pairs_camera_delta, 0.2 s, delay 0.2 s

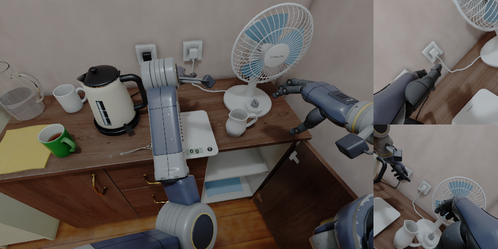R 247 -31 451, -22 24 95, -29 -94 17, 85, tips 15 -3 125, 21 96 126, 4 99 125, -12 97 122, -27 95 107. L -30 -105 609, -1 45 89, -9 89 -45, 0, tips 64 -95 80, 23 -81 105, 5 -84 111, -13 -79 106, -32 -69 92. Camera 1365, 0 -65 -76

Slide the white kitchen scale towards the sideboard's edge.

R: position x=-26 y=+14 z=+6 rotation rx=+14.6 ry=-8.3 rz=-0.8 grip=-12 thumb thumb_x=+0 thumb_y=+6 thumb_z=-1 index index_x=+0 index_y=-6 index_z=+0 middle middle_x=+0 middle_y=-8 middle_z=+0 ring ring_x=+0 ring_y=-7 ring_z=+0 little little_x=+0 little_y=-2 little_z=+1 | L: position x=+6 y=-6 z=+70 rotation rx=+5.7 ry=+3.2 rz=+4.7 thumb thumb_x=+0 thumb_y=+0 thumb_z=+0 index index_x=+0 index_y=+0 index_z=+0 middle middle_x=+0 middle_y=+0 middle_z=+0 ring ring_x=+0 ring_y=-1 ring_z=+1 little little_x=+0 little_y=+0 little_z=+0
